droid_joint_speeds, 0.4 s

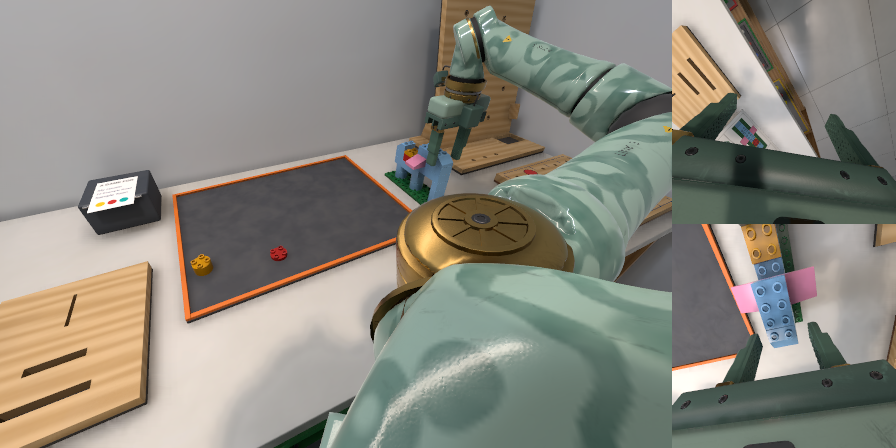R joints 103 136 -72 95 -127 126 -37, 148 -681 121, 2 -1 -100, -74 -68 -1, 58. L joints 151 29 -100 98 163 -116 106, 510 110 236, 1 0 -100, 0 100 0, 110. Torso joints 113. Base. Head -73 39. Camera 206 -82 390, 23 -74 -64, -96 -29 0

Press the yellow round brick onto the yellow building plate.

[-0.26, -0.02, 0.33, 0.09, 0.12, 0.16, -0.01, 0.48, 0.00, 0.00, 0.00, 0.00, 0.00, 0.00, 0.00, 0.00, 0.000, 0.000, 0.000, 0.000, 0.00, 0.00]
